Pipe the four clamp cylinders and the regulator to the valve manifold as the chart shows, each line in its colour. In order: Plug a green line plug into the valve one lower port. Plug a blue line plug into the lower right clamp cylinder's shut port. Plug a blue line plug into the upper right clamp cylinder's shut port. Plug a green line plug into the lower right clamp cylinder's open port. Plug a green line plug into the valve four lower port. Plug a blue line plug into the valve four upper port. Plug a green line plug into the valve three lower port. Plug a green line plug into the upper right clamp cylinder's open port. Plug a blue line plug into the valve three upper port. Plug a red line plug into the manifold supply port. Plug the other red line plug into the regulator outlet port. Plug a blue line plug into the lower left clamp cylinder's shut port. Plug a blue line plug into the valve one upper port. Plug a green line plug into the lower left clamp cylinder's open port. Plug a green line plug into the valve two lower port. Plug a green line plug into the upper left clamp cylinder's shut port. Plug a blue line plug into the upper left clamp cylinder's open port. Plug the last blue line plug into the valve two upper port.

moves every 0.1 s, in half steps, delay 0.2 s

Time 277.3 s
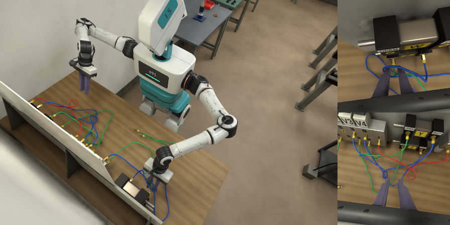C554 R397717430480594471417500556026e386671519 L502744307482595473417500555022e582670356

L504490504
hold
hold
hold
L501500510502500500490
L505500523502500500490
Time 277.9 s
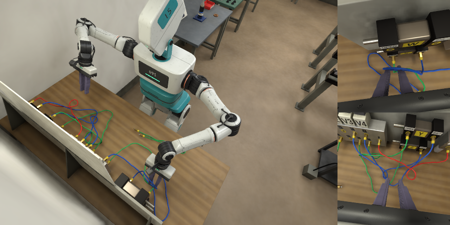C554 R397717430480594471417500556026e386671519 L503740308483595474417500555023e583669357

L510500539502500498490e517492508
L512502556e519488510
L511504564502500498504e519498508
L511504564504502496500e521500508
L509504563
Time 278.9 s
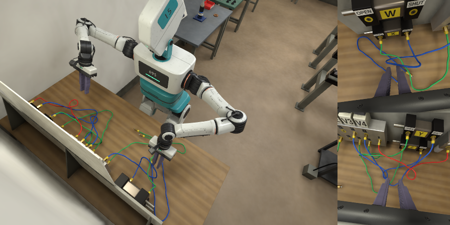C554 R397717430480594471417500556026e386671519 L505741336486597479417500556016e589667359

L485500563506500497500
L481500562508500497500e468480494
L473498559511500495500
L468494555511502493500
L464492552511502491500
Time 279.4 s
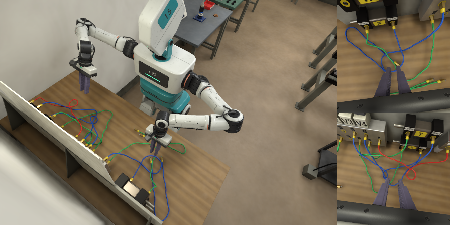C554 R397717430480593471417500556026e386671519 L501741354489598484417500555017e580663358

L462490550511500491500
L467480547511500493500
L475468539511500495500
L480456532508500497500
L485446526506500497500
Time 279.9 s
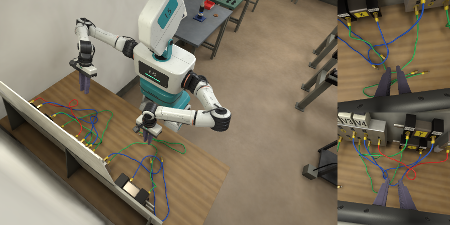C554 R397718430480594471417500556026e386671519 L491737367496600494417501556017e566658356

L487442525504500496500e482468514
L489446523504500496500
L492460517504500496500
L495474511
L498488504502500500500
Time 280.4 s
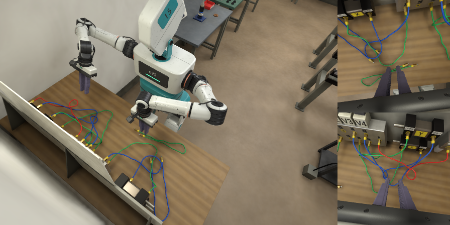C554 R397717430480594471417500556026e386671519 L488723374500600499417500556017e561651359

L500496502
hold
hold
L502504496498508500500
L507510491498516502500
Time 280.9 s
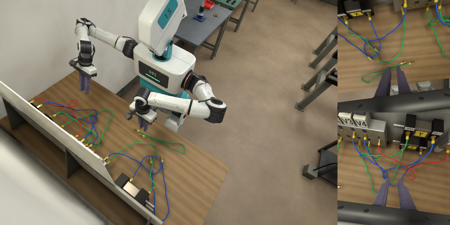C554 R397717430480593471417500556026e386671519 L487720376500600500417500556017e560651360

L512516483498528502500
L517522478496542504500
L521528474495554506500
L523532470495562507510
L523534470497566508500
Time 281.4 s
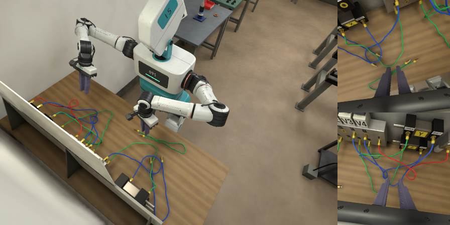C554 R397717430480594471417500556026e386671519 L490725372497600498435500576017e564654358

L523534470497568508500e553536496
L525534471497568508500e554536500
L525534471499568508500e552540502
L525534471501568508500e550538506
L525534473501566508500
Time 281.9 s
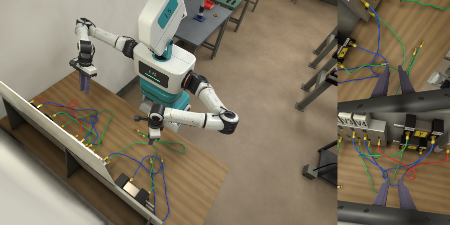C554 R397717430480593471417500556026e386671519 L497734363488599499493500600027e578665356

L525534473503566508500
L527534473503568508500
L527534473505568509500
L527534475505568507500
L529534475505568507500
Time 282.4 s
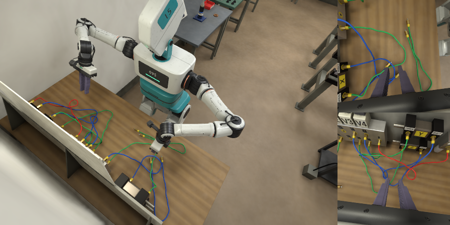C554 R397717430480593471417500556026e386671519 L504744356483598512554500584027e590675358

L529534475507568505500e493510495
L529534475508564503500
L529536477506558503500
L522534480504548502500
L516530486504536502500
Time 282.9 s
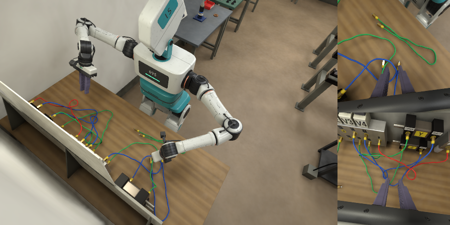C554 R397717430480593471417500556026e386671519 L512753349490596528593499536027e589680357

L509524493502520500500
L504518496500508500500
hold
hold
hold
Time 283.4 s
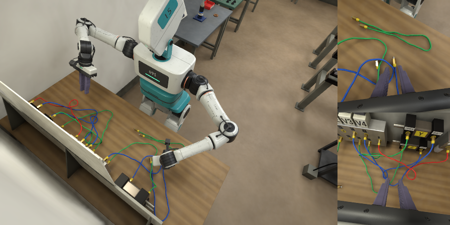C554 R397717430480594471417500556026e386671519 L516760346495595532599500514027e586684356

hold
L499510510500500500496
L499522522
L498536536500502500500
L497544542
L498542534
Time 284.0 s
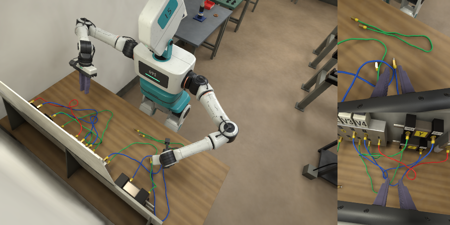C554 R397717430480594471417500556026e386671519 L515762348495595532599500514027e586685356

L500536520
L499526508
L500518502500502500500
L500510498500502500503
L500508496
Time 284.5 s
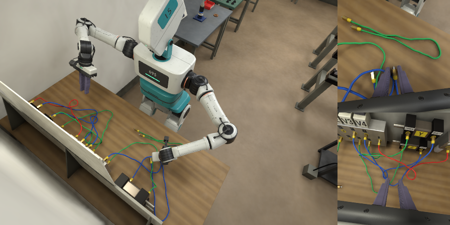C554 R397717430480594471417500556026e386671519 L515772356496595532599500513022e587688356

L501508490
L502508484
L502508480
L504508482
L504508486
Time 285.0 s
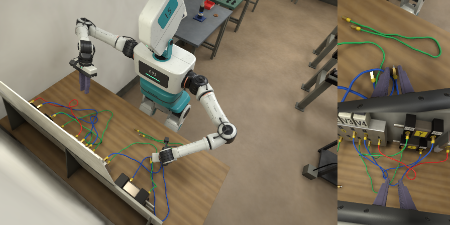C554 R397717430480593471417500556026e386671519 L515772354495595532599501512025e586689356

hold
hold
hold
L505512493500498498500
L505516493500496498475
hold
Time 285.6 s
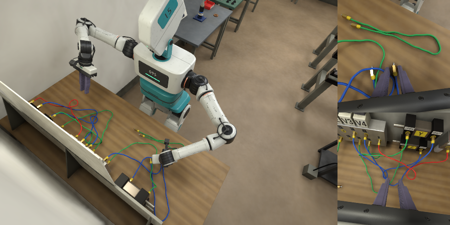C554 R397717430480593471417500556026e386671519 L515772353495594532599501512025e586689356

L507516491
hold
hold
hold
hold
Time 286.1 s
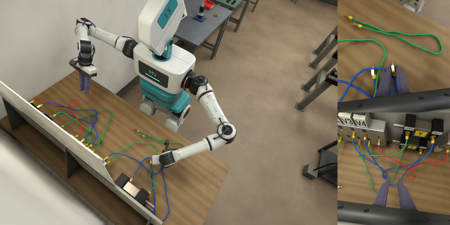C554 R397717431480593470417500556026e386671519 L514773352493594533599503513014e586689356

hold
L516510498499496494500
L522502502497494494500e512488503
L531488512499492494500
L538472518498488496500
L545462513498484500500
L556460504496480500500
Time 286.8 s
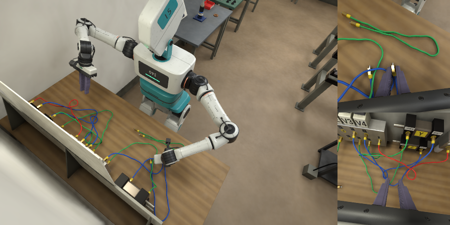C554 R397718430480594471417500556026e386671519 L518772353495595531599500517014e590687357

L572462486494478497500
L586468472493476495500
L591470464493474495500
L593470460493474495500
L595472459493474495500
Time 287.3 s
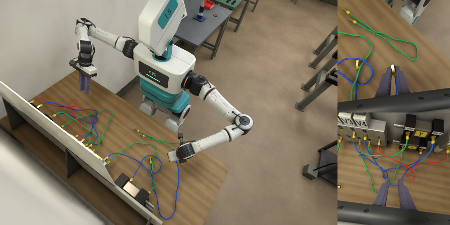C554 R397717430480594471417500556026e386671519 L538761351490597524593500538014e612686372

L595472459491472493500
L595472459491472493500
L596472457491472491500
L596474453491472491500
L596476451489470489500
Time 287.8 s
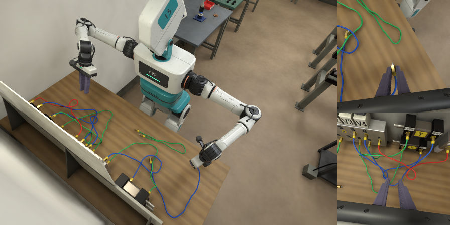C554 R397717430480594471417500556026e386671519 L565752340489599513579501561014e624688386

L596478449487470486500
L595480446487470486500e505508511
L595480446490468485500e500508504
L597478447492468485500
L597478447490470483500
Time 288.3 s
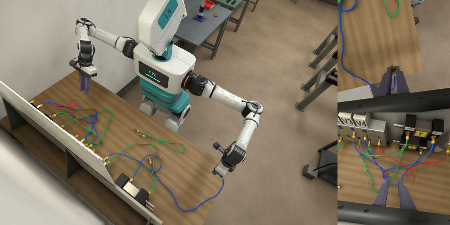C554 R397718430480594471417500556026e386672519 L591746326498600501559500581013e627689391

L594480448490470483500
L590480452492474481500
L586482455492478481500
L581482461492484479500
L576482466492488479500
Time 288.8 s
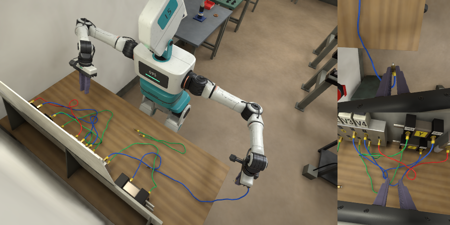C554 R397717430480593471417500556026e386672519 L617740312513599496534499594013e624687387

L574484468492490479500
L574484468492490479500
L574482468494490479500
L572482468494492479500
L566484469494492479500
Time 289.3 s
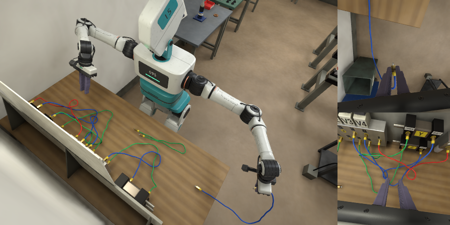C554 R397717430480593471417500556026e386672519 L639736304531595493522500597013e621686381

L559486475496494481500e478490477
L542488481498496486500e482490482
L526492487497498492500e489494489
L513496491e494498495
L502498496498500498500e498498500
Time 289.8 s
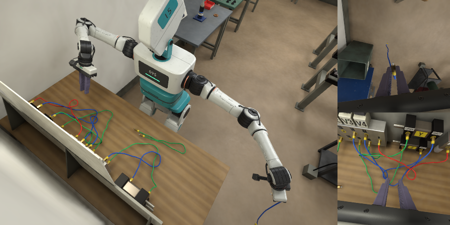C554 R397717430480593471417500556026e386671519 L654733298544589493516499599013e616684376

hold
hold
hold
hold
hold
